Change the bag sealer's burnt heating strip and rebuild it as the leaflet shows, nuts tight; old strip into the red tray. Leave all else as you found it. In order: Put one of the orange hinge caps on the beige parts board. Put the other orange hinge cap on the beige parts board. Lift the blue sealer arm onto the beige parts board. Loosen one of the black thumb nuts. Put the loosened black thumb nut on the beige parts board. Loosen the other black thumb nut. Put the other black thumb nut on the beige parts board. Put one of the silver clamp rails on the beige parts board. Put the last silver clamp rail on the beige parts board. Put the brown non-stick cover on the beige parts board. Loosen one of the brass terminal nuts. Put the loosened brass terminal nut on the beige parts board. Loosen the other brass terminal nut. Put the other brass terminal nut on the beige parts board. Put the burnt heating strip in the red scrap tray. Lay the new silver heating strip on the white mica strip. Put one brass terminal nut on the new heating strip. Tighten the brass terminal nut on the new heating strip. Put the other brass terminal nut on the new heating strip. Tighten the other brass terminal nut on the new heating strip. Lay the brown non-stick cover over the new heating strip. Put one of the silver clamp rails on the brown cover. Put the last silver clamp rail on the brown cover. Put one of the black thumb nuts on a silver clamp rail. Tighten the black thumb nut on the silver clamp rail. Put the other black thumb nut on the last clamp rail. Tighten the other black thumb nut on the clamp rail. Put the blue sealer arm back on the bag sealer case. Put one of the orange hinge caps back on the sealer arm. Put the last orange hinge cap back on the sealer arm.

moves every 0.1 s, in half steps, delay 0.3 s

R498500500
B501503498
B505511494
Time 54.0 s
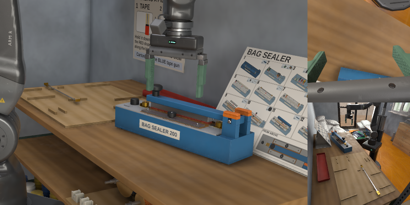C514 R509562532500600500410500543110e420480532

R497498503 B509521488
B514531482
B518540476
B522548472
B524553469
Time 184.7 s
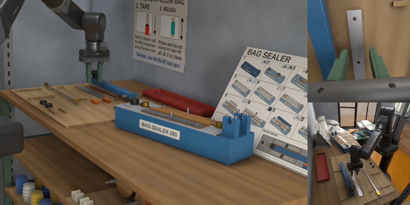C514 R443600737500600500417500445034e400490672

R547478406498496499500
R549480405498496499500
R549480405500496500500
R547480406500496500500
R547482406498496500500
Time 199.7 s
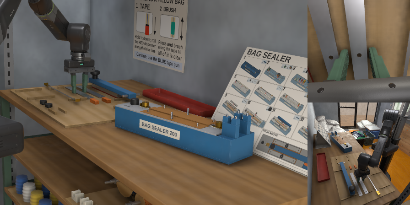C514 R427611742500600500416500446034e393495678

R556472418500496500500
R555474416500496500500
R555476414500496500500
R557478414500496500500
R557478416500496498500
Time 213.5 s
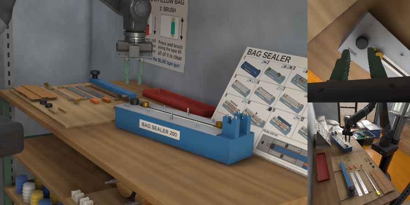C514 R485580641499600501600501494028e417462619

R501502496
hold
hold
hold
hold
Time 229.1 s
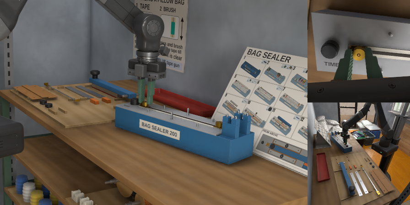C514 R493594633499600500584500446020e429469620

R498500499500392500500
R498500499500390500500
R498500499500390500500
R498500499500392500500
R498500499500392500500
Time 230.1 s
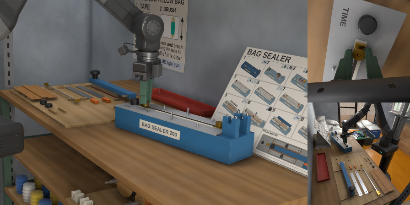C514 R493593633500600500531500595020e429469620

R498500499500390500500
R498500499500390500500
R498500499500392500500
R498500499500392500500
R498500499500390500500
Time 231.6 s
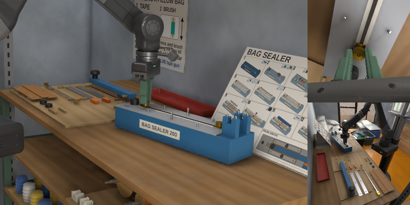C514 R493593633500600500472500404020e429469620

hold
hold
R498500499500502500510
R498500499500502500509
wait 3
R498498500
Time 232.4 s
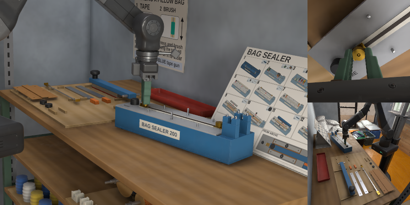C514 R493593633500600500521500402020e429469620

R498498500500508498500
R498498500500546498500
R498498500500588500500
R498498500500606500500
R498498499500610500500
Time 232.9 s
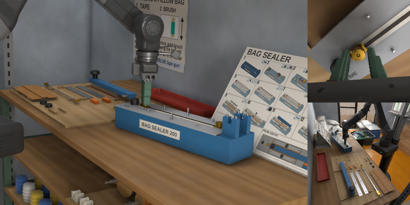C514 R493594633500600500518500402029e429469620

R496498499500610500500
R498498500500610500500
R498498500500610500500
R498498499500608500500
R498498499500608500500
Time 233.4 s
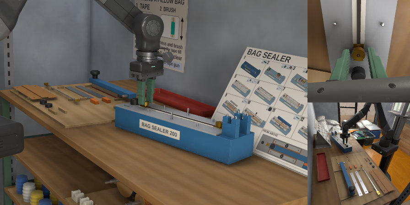C514 R493594633500600500430500429029e429469620

R498500500500610500500
R498500500500610500500
R496498501500610500500
R496498499500610500500
R498498499500608500500
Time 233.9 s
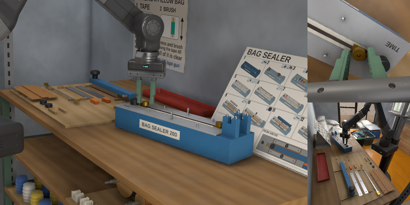C514 R493594633500600500404500526029e429469620

R498498499500608500500
R498498500500610500500
R498498500500610500500
R498498500500610500500
R498498499500610500500
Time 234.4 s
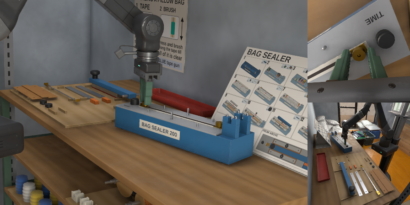C514 R493594633500600500475500597029e429469620

R498498499500608500500
R498498499500608500500
R498500500500610500500
R498500500500610500500
R498498500500610498500
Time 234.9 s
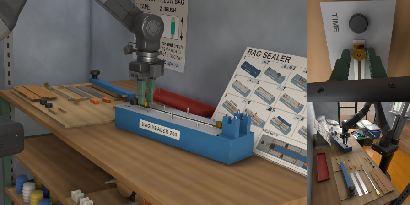C514 R493593633500600500572500569029e429469620

R498498499500610498500
R496498499500602500472
R498498500500562500500
R498498500500520500500
hold
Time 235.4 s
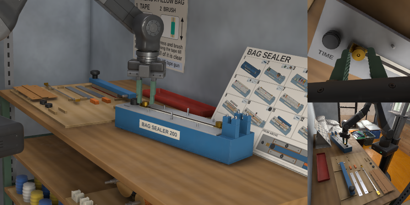C514 R493594633500600500596500471029e429469620

hold
hold
R498498499500492500500
R498498499500454500500
R498498499500412500500
R498498499500394500500
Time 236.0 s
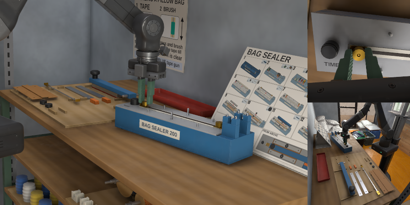C514 R493594633500600500584500446020e429469620

R498498499500390500500
R498498499500390500500
R498498499500390500500
R498498499500390500500
R498498499500390500500
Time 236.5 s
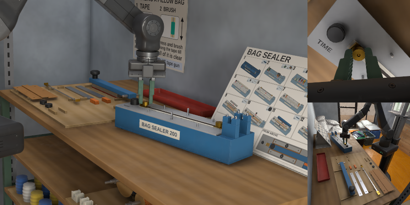C514 R493593633500600500598500520020e429469620

R498498499500392500500
R498498499500392500500
R498498499500390500500
R498498499500390500500
R498498499500390500500
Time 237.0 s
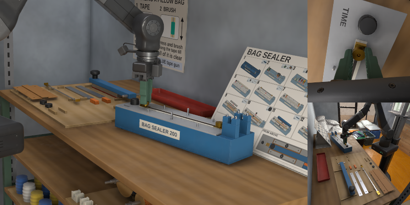C514 R493593633500600500531500595020e429469620

R498498499500390500500
R498498499500390500500
R498498499500390500500
R498498499500390500500
R498498499500392500500
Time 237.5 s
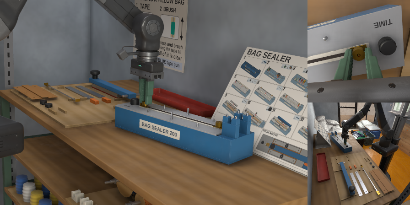C514 R493593633500600500432500573020e429469620

R498498499500392500500
R498498499500390500500
R498498499500390500500
R498498499500390500500
R498498499500390500500
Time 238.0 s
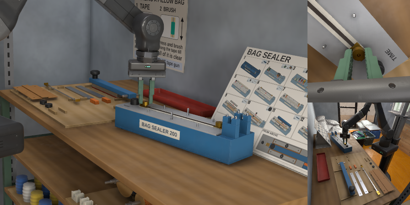C514 R493593633500600500403500477020e429469620

R498498499500390500500
R498498499500390500500
R498498499500398500500
R498498499500438500500
R498498499500480500500
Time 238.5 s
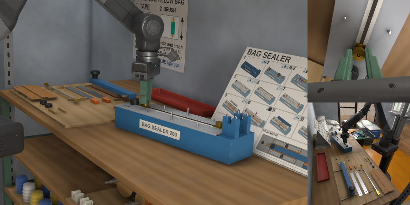C514 R493593633500600500472500404020e429469620

hold
hold
R498498499500500500510
R498498499500500500509
hold
hold
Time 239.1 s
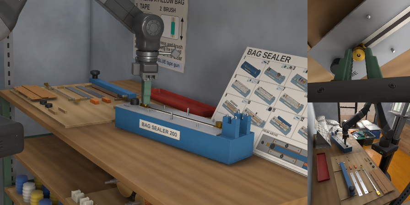C514 R493593633500600500521500402020e429469620

R498498500500526500500
R498500500500570500500
R498500500500600498500
R498498500500610498500
R496496501500612500500
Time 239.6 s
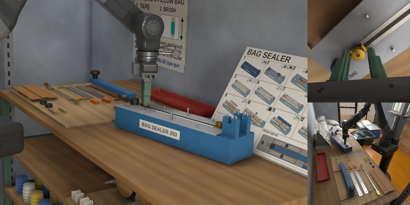C514 R493593633500600500513500401029e429469620

R496498499500612500500
R498498499500610500500
R498498500500610500500
R498498500500612500500
R498500500500612500500
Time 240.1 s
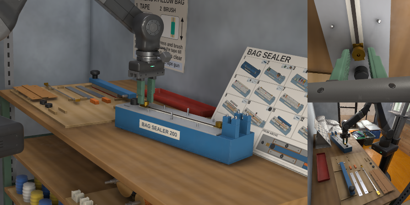C514 R493593633500600500422500438029e429469620

R498500499500610500500
R498498499500610500500
R498498499500610500500
R498498500500610500500
R498498500500612500500
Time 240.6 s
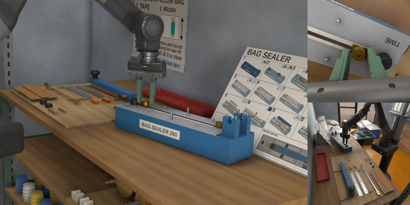C514 R493593633500600500408500539029e429469620

R496498501500612500500
R496498499500610500500
R498498499500610500500
R498498499500612500500
R498500500500612500500
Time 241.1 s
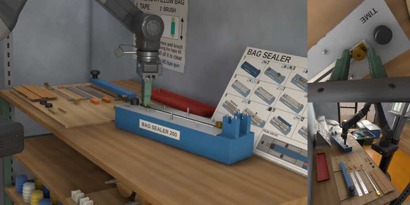C514 R493593633500600500490500600029e429469620

R498498500500610500500
R498498500500610498500
R498498499500586498472
R496498499500540500500
hold
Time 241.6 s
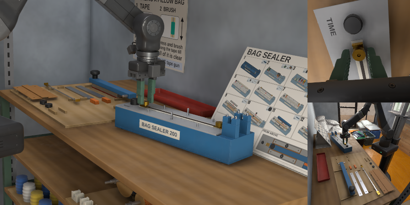C514 R493593633499600500583501556029e429469620

R498498500
hold
hold
R498498500500474500500
R498498500500430500500
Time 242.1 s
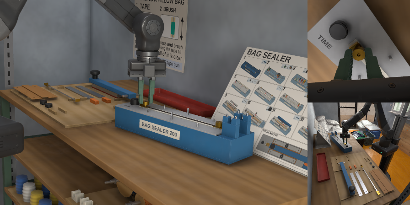C514 R493593633500600500598500521020e429469620

R498498500500400500500
R498498500500392500500
R496498501500392500500
R496498499500390500500
R496498499500390500500
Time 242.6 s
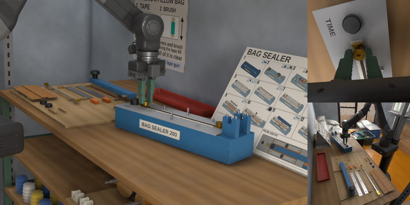C514 R493593633500600500571500570020e429469620

R496498499500392500500
R496498499500390500500
R496498499500390500500
R496498499500392500500
R498498499500392500500
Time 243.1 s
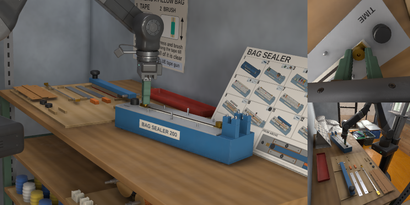C514 R493593633500600500475500597020e428469620

R498498499500390500500
R498498499500390500500
R498498499500390500500
R498496499500390500500
R498496499500390500500
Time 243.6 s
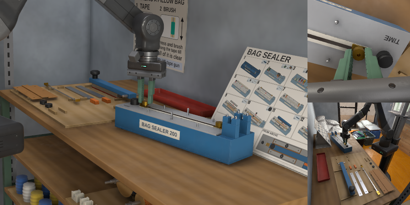C514 R493593634500600500403500525020e429469620

R498496499500390500500
R498496499500392500500
R498496500500392498500
R498496500500390498500
R498496499500390500500
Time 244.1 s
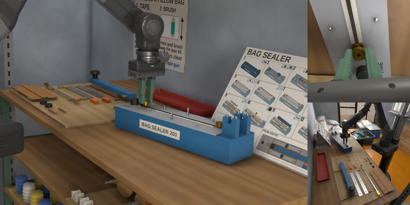C514 R493593633500600500423500436020e428469620

R498498499500416500500
R498498500502462500500
R498498500500490500500
hold
hold
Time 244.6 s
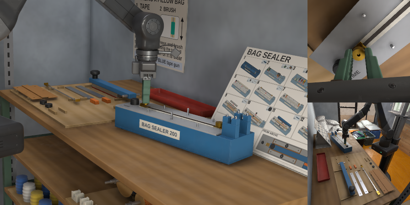C514 R493593633500600500513500401020e428469620

R496482499
R496464499
R494456501
R489458507
R467472527
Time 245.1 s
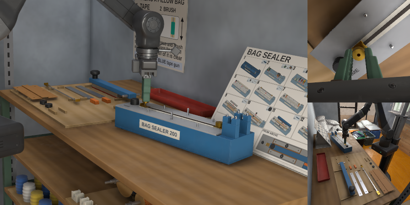C514 R493590633500600500515500401020e427468620

R444486547
R428496559
R421504565
R418510568
R418512566502498500500
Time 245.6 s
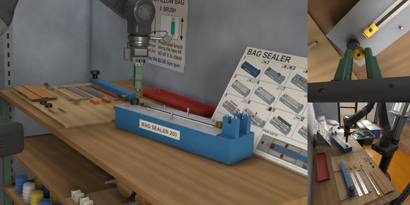C514 R484583641500600499515499401020e419463620

R419514565
R419516565
R419518565
R421520565500498502500
R421522565
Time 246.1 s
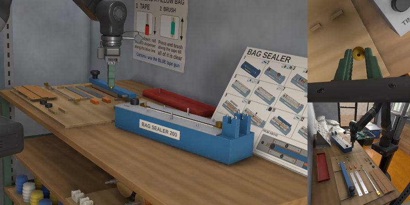C514 R462586660501600500515500401020e408460627

R421524563
R421526563
R423526565
R423528565
R423532563
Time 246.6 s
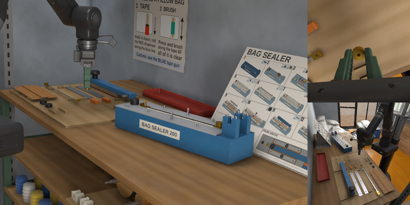C514 R440593678500600499516499401020e399462638

R426536560502498501500
R433538554
R449538542
R466536527
R484530512
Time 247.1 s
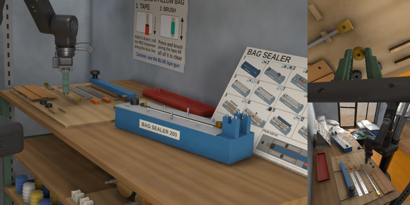C514 R419602696500600500517500401020e389467651

R496522501
R499510496500500500500
R501502498500500500510
R501498498500500500509
hold
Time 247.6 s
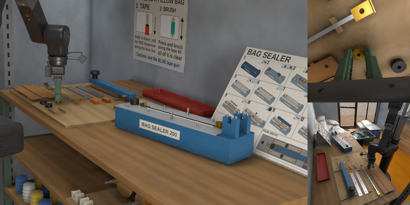C514 R413611702500600500517500401020e386473660

hold
hold
hold
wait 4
R501498496
hold
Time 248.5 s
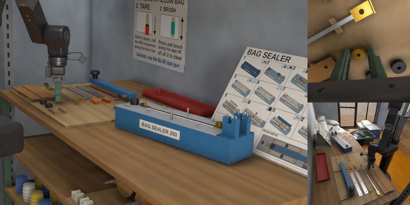C514 R413611701500600500517500401029e386474661

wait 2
R506480492500506500500
R515460484500520500500
R534454465500548500500
R555456447500574500500
R569460437500590500500
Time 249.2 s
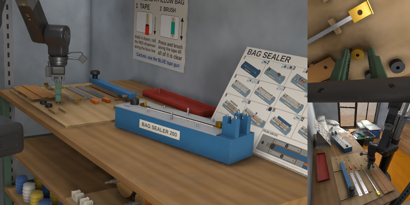C514 R414609701500600500515500401029e387472659

R574466432500596500500
R575472430500598498500
R576474432498600499500
R573476430498600500500
R573478430500600500500
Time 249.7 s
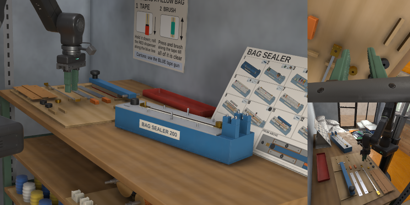C514 R429598687499600500447500415029e393465646

R575478430500602500500
R576480432500602498500
R576482432498602499500
R575482430498602500500
R575484430500602500500
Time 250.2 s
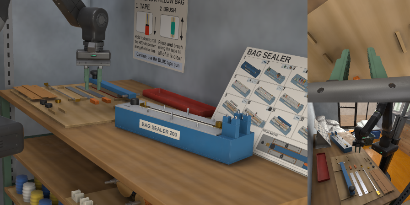C514 R450592668499600501400499496029e403461634

R573484430500600500500
R573484430498600499500
R575486430498602499500
R576486432500604500500
R576486432500602500500
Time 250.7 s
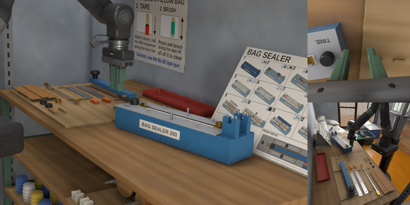C514 R472587649499600501442499581029e413461624

R573488430500602498500
R573488430500602498500
R573488430500602500500
R575488430500604500500
R573490430498604500500
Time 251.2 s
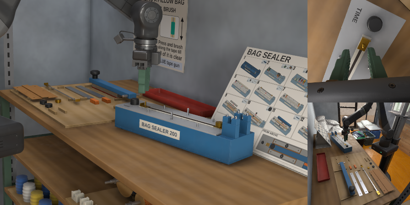C514 R493584629500600500536500593029e424465616

R574490432498602500500
R574490432500602498500
R573492430500604498500
R573494430500604498500
R574496432500602498500
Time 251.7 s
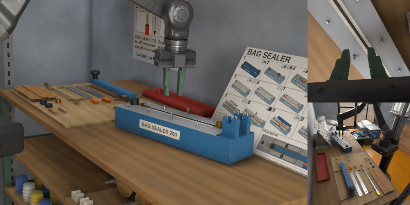C514 R515581610499600500598501520029e437472608

R570500433500598500500
R565502438500590500500
R549508455498568499500
R530510472498544499500
R511506487500522498500
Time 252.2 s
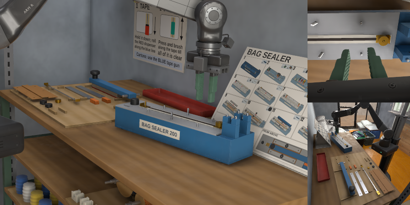C514 R536580591500600501571501429029e451485599

R501500496
R498498500500500500500
R498498500
hold
hold
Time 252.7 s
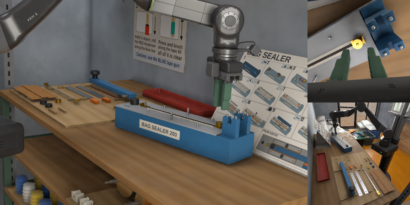C514 R544582583500600500539500408029e457492595

hold
R494498501
hold
R494496501
R496496501
hold
